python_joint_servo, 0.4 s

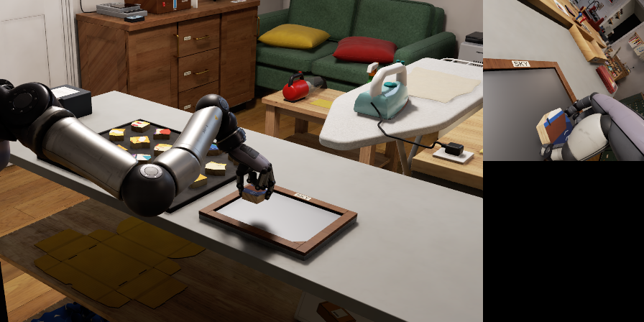R joints 129 117 60 116 -140 -101 86, 298 -531 915, 0 1 -100, -1 -100 -1, 28, tips 13 11 105, 13 66 105, 5 38 53, -8 35 47. Torso joints 742. Base. Camera -913 -849 1522, 88 26 -39, 29 -96 3
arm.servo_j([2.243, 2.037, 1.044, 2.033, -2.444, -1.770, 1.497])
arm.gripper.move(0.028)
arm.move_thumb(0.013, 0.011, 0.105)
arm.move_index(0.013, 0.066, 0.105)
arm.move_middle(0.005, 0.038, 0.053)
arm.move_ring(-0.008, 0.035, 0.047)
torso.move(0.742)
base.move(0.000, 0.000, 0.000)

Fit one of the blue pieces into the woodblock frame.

arm.servo_j([2.186, 2.110, 1.070, 1.994, -2.484, -1.692, 1.455])
arm.gripper.move(0.013)
arm.move_thumb(0.013, 0.024, 0.102)
arm.move_index(0.014, 0.055, 0.104)
